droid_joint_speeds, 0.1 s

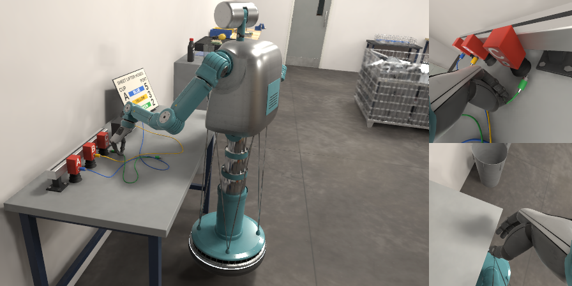R joints -30 56 23 129 57 -87 113, 297 -381 962, 16 62 -77, 6 -78 -62, 31, tips 15 24 124, 21 70 125, 4 69 125. L joints 24 34 -28 84 10 -94 100, 451 402 839, -1 -13 -99, -13 -98 13, 0, tips 14 -41 122, 22 -48 124, 4 -45 124. Torso joints 405. Base. Camera -617 1549 1615, 40 -82 -42, -88 -46 6

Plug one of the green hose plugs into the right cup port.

[0.01, 0.00, -0.01, 0.00, 0.00, 0.00, 0.00, 0.68, 0.000, 0.000, 0.000, 0.000, 0.000, 0.000, 0.000, 0.000, 0.000, -0.24, 0.05, -0.22, 0.47, -0.25, -0.02, -0.01, 1.00, 0.000, 0.000, 0.000, 0.000, 0.000, 0.000, 0.000, 0.000, 0.000, 0.000, 0.000, 0.000, 0.00]
